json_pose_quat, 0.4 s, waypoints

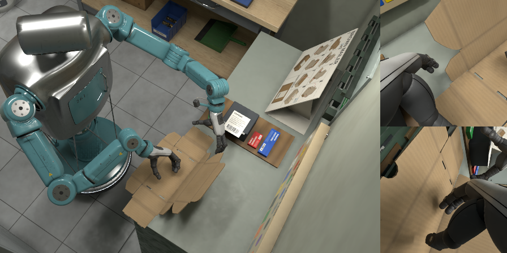R 565 -74 883, 54 -37 -76, 45 89 -12, 53, tips 15 13 125, 21 81 126, 4 81 125. L 618 125 903, -29 -33 -90, -93 31 18, 96, tips 15 28 114, 21 -122 114, 4 -121 115. Base. Camera 815 -506 2209, -19 43 -88, 85 52 8
{"right": {"position": [0.565, -0.074, 0.883], "rotation": [0.322, 0.198, 0.916, -0.134], "gripper": 0.053, "thumb": [0.015, 0.013, 0.125], "index": [0.021, 0.081, 0.126], "middle": [0.004, 0.081, 0.125]}, "left": {"position": [0.618, 0.125, 0.903], "rotation": [0.221, 0.586, -0.779, 0.048], "gripper": 0.096, "thumb": [0.015, 0.028, 0.114], "index": [0.021, -0.122, 0.114], "middle": [0.004, -0.121, 0.115]}, "base": [0.000, 0.000, 0.000]}

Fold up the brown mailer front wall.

{"right": {"position": [0.574, -0.082, 0.885], "rotation": [0.197, 0.153, 0.964, -0.089], "gripper": 0.042, "thumb": [0.015, 0.018, 0.124], "index": [0.021, 0.076, 0.125], "middle": [0.004, 0.077, 0.125]}, "left": {"position": [0.612, 0.128, 0.901], "rotation": [0.137, 0.650, -0.748, 0.002], "thumb": [0.015, 0.028, 0.113], "index": [0.021, -0.121, 0.114], "middle": [0.003, -0.120, 0.116]}}
